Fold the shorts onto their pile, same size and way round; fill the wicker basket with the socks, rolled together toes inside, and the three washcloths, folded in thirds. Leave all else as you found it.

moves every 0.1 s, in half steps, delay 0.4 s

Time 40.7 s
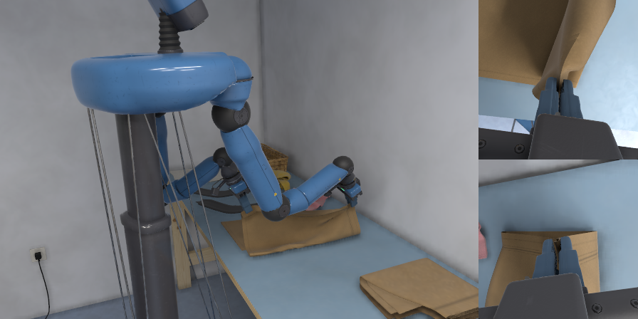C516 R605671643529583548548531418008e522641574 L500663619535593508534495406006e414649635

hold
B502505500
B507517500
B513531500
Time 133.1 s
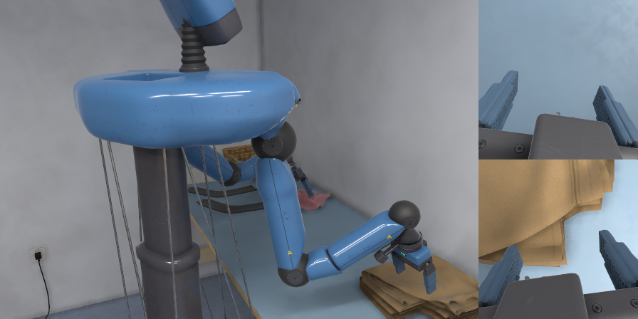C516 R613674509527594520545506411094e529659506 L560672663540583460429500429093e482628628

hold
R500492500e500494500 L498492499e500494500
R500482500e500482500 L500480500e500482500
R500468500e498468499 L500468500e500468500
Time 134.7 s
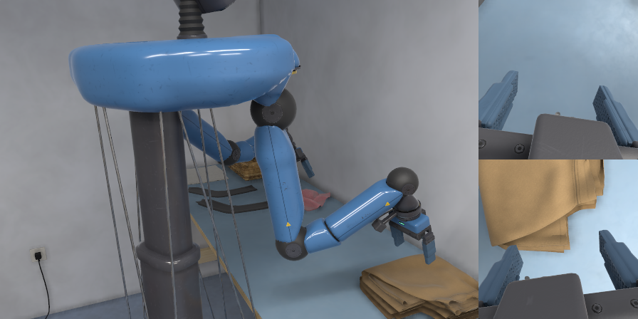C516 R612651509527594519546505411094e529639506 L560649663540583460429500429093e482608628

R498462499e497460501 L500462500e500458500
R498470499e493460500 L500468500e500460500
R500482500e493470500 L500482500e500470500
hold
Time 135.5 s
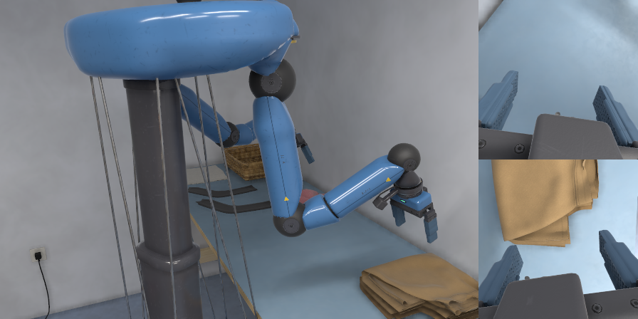C516 R612637509526594519546506411094e528622506 L560634663540583460429500430093e482590628

hold
B501504499
B502509497
B504515495
B505521494
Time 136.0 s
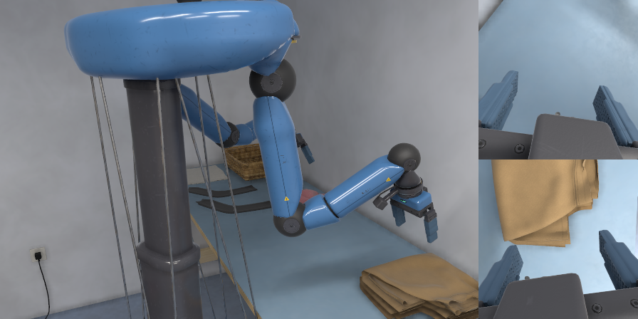C516 R612637509526594519546506411094e528622506 L560634663540583460429500429093e482590628

B507527493
B508531491
B509536489
B510540488
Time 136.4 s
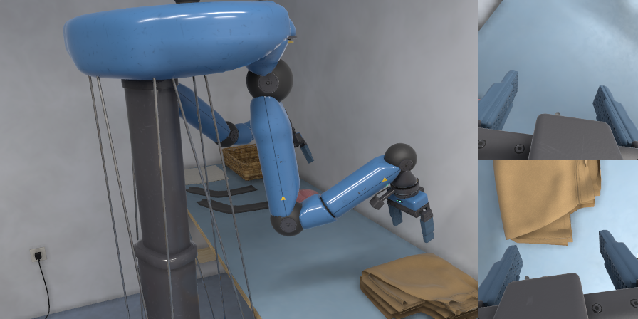C516 R610637511527594519545506411094e526622509 L559634665539583460428500430093e481590630

B511544487
B512548486
B514553484
B515557483
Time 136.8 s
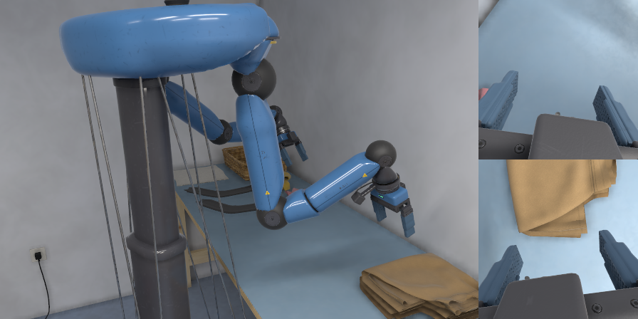C516 R600637519527594518542506409094e517622518 L554634675538583458426500432093e476590641

B515560483
B516562482
B517564481
B518567480
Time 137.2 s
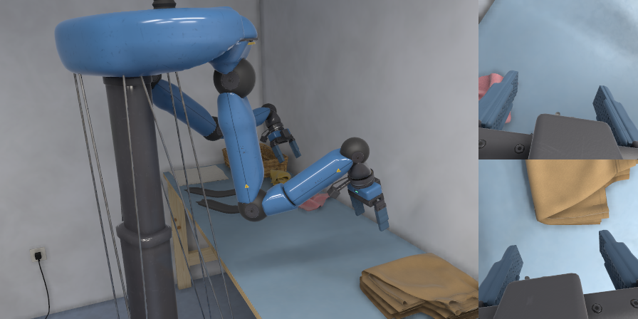C516 R587637531528594517538506408094e504622534 L547634689536583457423500436093e468590658

B518569480
B518570479
B518570479
B519571479
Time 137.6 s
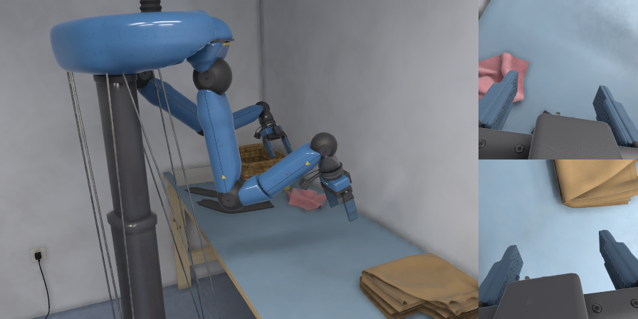C516 R570637548529594516533506406094e489622554 L540634708534583455420500440093e460590681

B519570479
B519570479
B518569480
B518568480
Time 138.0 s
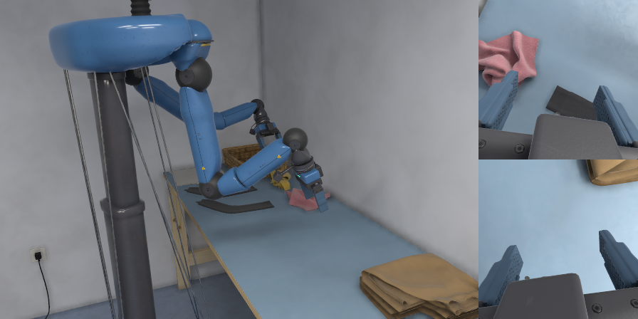C516 R553637568530594514526505404094e472622579 L533634729531583453416500445093e451590707

B517566480
B517564481
B516562482
B515559483
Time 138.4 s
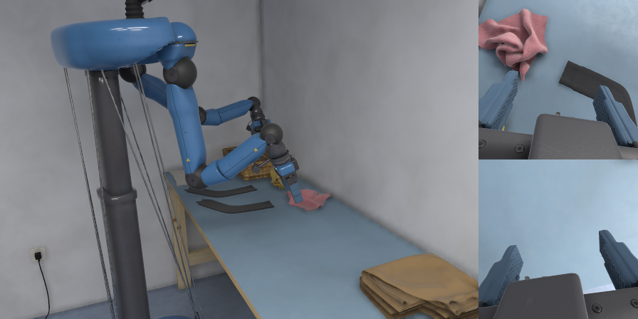C516 R538637589531594512520505402094e457622605 L528634751528583451413500451093e445590734

B514556483
B514552484
B513548486
B511544488
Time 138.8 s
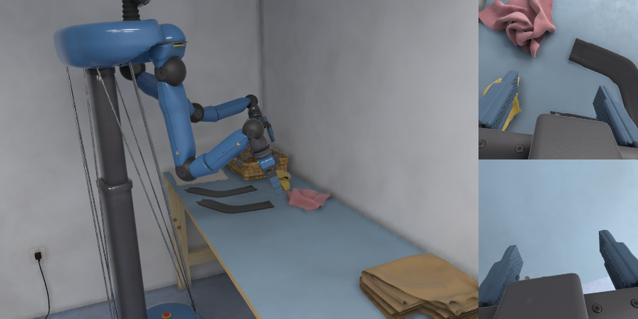C516 R524637608531594510515505401094e445622629 L524634771525582449410500456093e440590759

B510540488
B509535489
B507530491
B506525493
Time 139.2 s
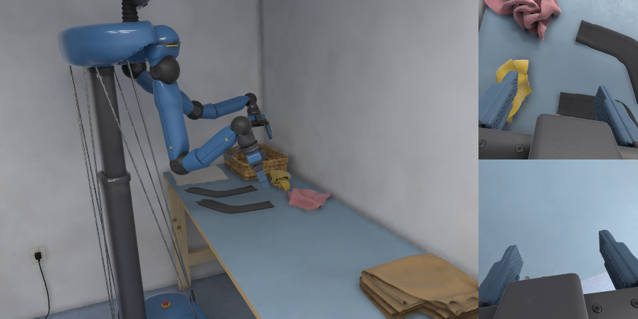C516 R515637624532594508510505401094e436622650 L522634787522582448408500460093e438590780

B505519494
B503514496
B502509498
hold
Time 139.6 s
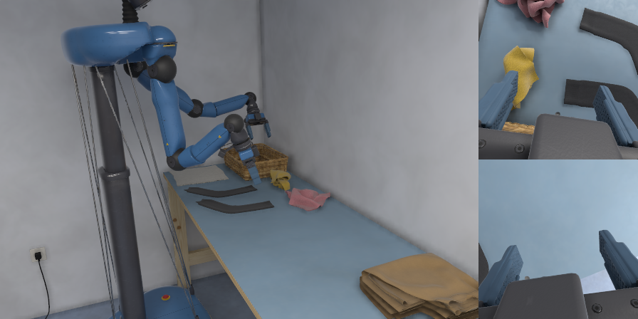C516 R509637635532594507507505400094e431622664 L521634797521582447407500463093e436590794

hold
hold
R502508508501504503500 L491506492502492501500
R503512523502508504495 L479512488504484500496
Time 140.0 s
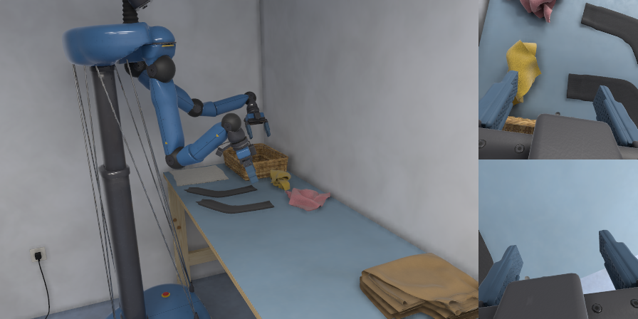C516 R507637639532594507506505400094e429622670 L521634801520582447407500464093e436590800

R502516532504512505500 L469518486506478501500
R502518536503514506492 L467518485506476501493
R504520537503514506500 L465520481507474504500
R505522538505514508496 L462522478507472504493
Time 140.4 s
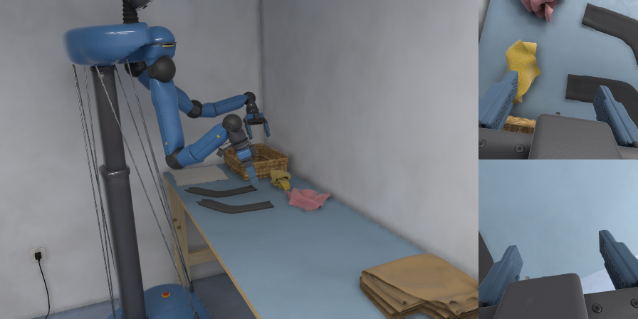C516 R507638640531595507504506400094e429622670 L519635800522583449408500460093e434592799

R507524539507516509500 L460524477507470504500
R508524542507518509496 L458526477509470505497
R507526546508518507500 L453526477509468505500
R505528550508518507496 L451526476508466507495
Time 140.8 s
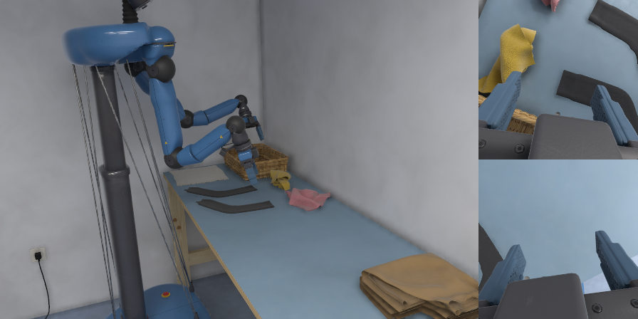C516 R508642648527596506493508401082e427622672 L512639796529586459418501443082e424604792

R505528550508520507500 L450528475508466507500
R507528551508520507496 L451530473508464507497
R507528551508520507500 L451530473507464509500
R509528552508520507496 L451528473506464510496
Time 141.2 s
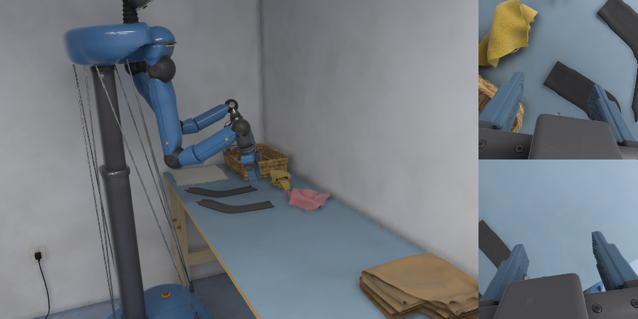C516 R510648658522597508479513403074e426622673 L502645791535589472434502425074e410613785

R509530552509522505500 L449530472506464510500
R509528552509522505497 L449532472506466510496
R507528551507520504500 L451530473504466509500
R509528552505520503497 L454530473502466508497
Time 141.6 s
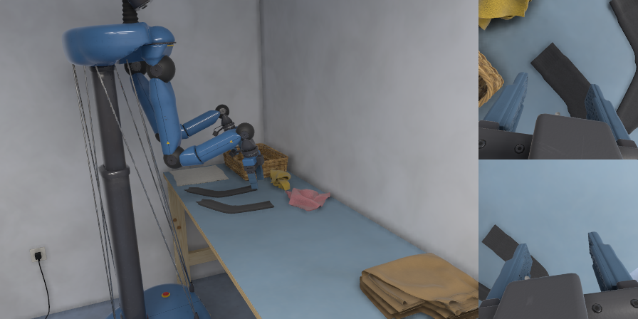C516 R512655669518598510463516408066e426622674 L491652786535593487456504410067e397619778

R508528549505520503500 L456530472501468510500
R509528547505520503497 L456530472501468510500
R509528547503520502500 L459530471501468510500
R508528549502522501500 L460532469499468509495
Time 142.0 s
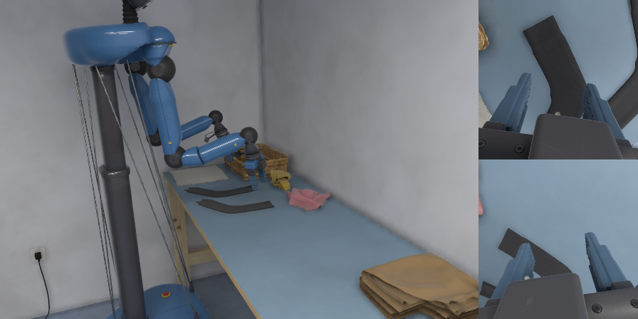C516 R514661680516598512448519416060e426622675 L480658780530595499481505402060e387621773

R508530549501522503500 L461534468497468510500
R509534552500522504495 L459538464497466510497
R510534554500524504500 L461538460497466510500
R509534556499524506497 L461540460495466509497
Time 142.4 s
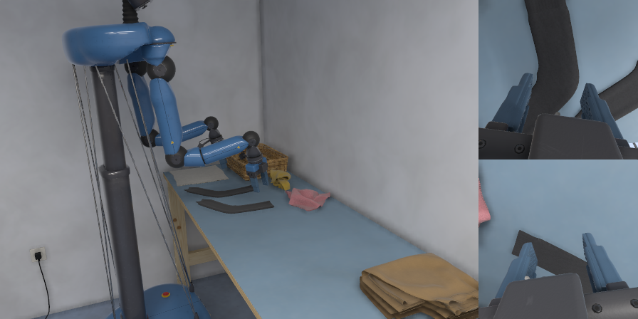C516 R516668691516598512435519426057e428622676 L471665773523597507506505400055e380622772

R510536554499524506500 L462540459493464508500
R508536553499524506500 L463540457492466509500
R506534552499524506500 L464538458493468508500
R509532552499524506496 L465536461491468507496
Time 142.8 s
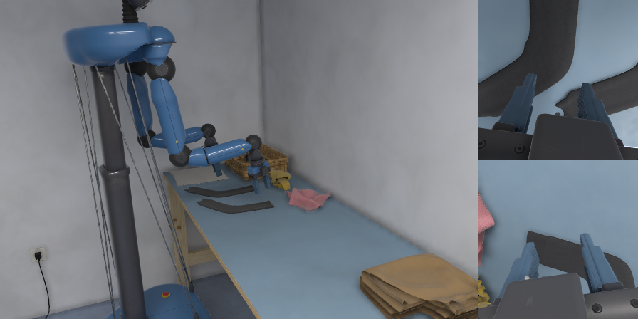C516 R518675702515599508423517439049e431622678 L462673765514599509530505405049e376622771

R506530548499522506500 L467536462491468507500
R506528545499520506500 L472534465492472505500
R504526540499518506500 L475530467494476503500
R506522534500514504497 L478524471494478503497
